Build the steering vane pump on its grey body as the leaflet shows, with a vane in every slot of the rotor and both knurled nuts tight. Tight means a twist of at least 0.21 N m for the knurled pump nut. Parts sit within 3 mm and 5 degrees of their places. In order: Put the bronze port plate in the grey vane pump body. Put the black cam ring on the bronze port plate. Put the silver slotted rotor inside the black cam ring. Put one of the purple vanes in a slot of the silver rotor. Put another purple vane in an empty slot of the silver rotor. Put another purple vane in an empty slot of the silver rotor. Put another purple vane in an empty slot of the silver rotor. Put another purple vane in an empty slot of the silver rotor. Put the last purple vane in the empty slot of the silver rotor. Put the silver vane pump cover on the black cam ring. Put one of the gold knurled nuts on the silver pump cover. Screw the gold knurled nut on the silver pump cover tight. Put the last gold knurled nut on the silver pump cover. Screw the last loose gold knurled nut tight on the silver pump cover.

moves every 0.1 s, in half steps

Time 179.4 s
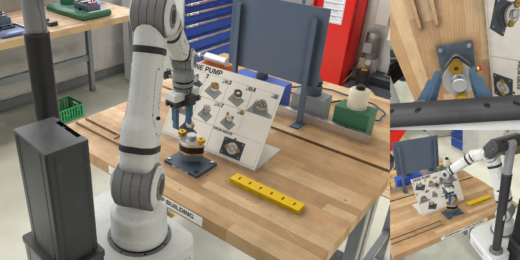C528 R491671579500600500570499571053e475562503

R492432461
R488440446
R484446435
R485448433
R486446434
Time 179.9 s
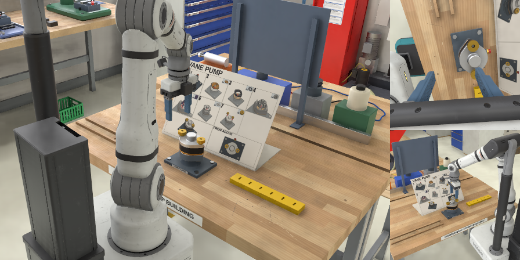C528 R488656565501600501570499571070e470557483

R487446439
R489446453
R493450468
R498468486
hold
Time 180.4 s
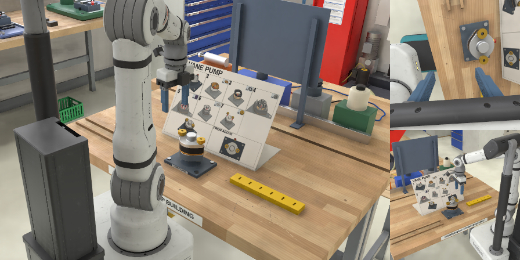C528 R486645556501600501570499571070e467556468

R500500500
hold
hold
hold
hold
